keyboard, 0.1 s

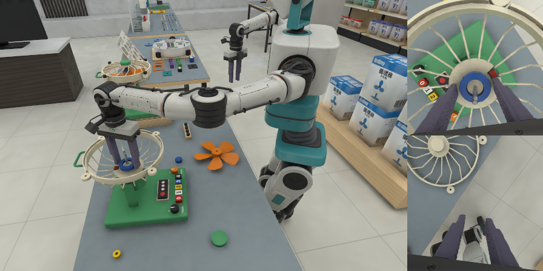R 159 545 1285, 0 100 0, 80 0 60, 38. L -277 560 625, 0 100 0, -95 0 32, 67. Base. Camera 756, -1 59 81, 100 2 0

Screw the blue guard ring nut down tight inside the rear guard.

L> s1 q13
